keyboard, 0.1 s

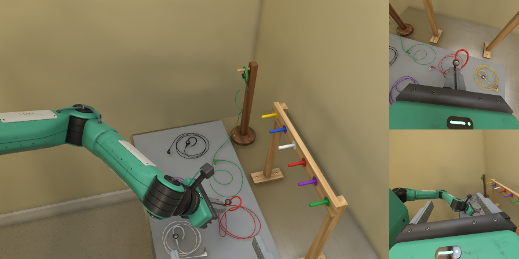R 36 483 228, -26 10 96, 96 12 25, 110. L 69 822 514, 63 71 32, 40 7 -92, 4. Camera 977, 0 72 69, 100 -1 0

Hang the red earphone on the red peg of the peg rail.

L> d2 r14 s1 q1 l4 x2
